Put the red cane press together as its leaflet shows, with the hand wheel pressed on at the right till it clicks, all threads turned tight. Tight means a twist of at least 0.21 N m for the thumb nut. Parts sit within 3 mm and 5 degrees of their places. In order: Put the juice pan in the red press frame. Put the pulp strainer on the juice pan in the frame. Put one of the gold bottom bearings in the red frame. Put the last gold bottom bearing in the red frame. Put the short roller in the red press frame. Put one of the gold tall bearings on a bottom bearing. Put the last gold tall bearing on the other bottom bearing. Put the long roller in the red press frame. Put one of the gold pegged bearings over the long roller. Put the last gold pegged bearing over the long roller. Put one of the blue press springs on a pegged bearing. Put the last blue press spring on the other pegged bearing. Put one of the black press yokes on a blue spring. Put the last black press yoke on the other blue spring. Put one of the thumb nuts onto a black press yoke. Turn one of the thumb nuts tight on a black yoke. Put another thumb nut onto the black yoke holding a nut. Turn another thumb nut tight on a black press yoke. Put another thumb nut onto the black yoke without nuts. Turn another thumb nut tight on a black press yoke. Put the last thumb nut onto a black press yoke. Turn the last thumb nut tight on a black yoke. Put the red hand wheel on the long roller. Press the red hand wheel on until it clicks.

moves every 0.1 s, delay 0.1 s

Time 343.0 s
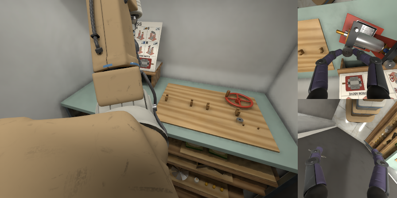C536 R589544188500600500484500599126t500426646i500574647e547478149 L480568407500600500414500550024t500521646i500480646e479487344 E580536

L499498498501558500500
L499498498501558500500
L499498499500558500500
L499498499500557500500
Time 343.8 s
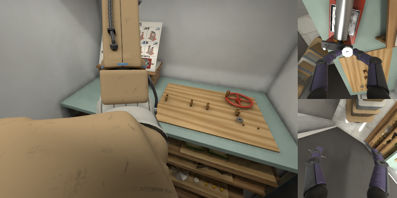C536 R589544188500600500484500599126t500426646i500574647e547478149 L480568407500600500555500584024t500521646i500480646e487485344 E580536

L499498499500557500500
L499498499500557500500
L499498499500556499500t500491497i500512496
L499498499500549499500t500497499i500504499
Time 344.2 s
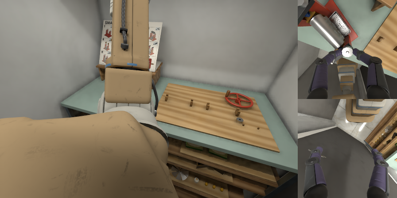C536 R589544188500600500484500599126t500426646i500574647e547478149 L480568407500600500600500502024t500521646i500480646e491487345 E580536

L499498499500537500500t500501500i500499500
L499498498500504500500t500503500i500497500
L499498498500471499500t500504500i500496500
L499498499500452499500
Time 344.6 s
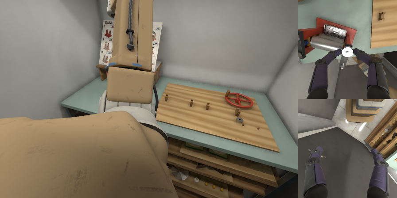C536 R589544188500600500484500599126t500426646i500574647e547478149 L480568407500600500589500454027t500523646i500479647e493488347 E580536

L499499499500445500500i500497500
L500499499500443500500
L500498499500442500500
L499498498500443500500t500501500
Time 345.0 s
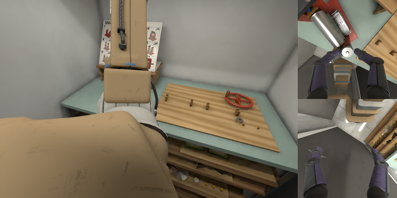C536 R589544188500600500484500599126t500426646i500574647e547478149 L480568407501600500594499534034t500526646i500475647e489486345 E580536

L499498498500443500500
L499498499500443500500
L499498499500444500500
L499498499500444500500
